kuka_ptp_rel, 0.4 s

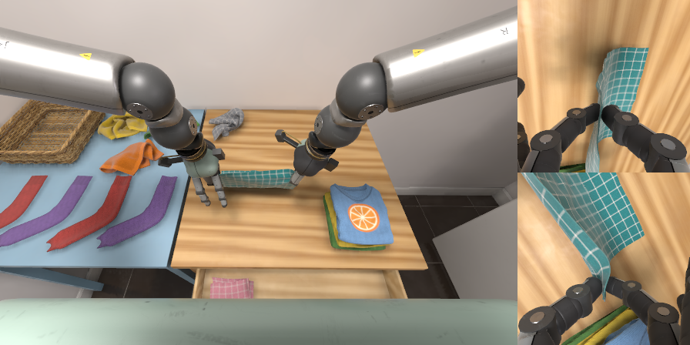R joints 126 30 -128 130 -50 -2 -150, 462 -103 969, 24 14 -96, 88 -45 15, 0, tips 0 -10 146, 23 84 143, 0 8 148, -23 78 145. L joints 119 36 -119 131 -60 -4 3, 460 117 969, 25 -13 -96, 97 4 24, 0, tips 0 7 145, 23 -77 145, 0 -8 149, -23 -83 143. Torso joints 728. Base. Head 0 54. Camera 127 0 1445, 58 0 -82, 0 -100 0

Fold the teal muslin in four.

R: PTP_REL {A1 -2.42, A2 -0.04, A3 0.04, A4 4.32, A5 -0.13, A6 -2.34, A7 3.45}
L: PTP_REL {A1 -2.36, A2 0.02, A3 -0.34, A4 4.19, A5 0.07, A6 -1.61, A7 3.24}
L: GRIP(0.4)
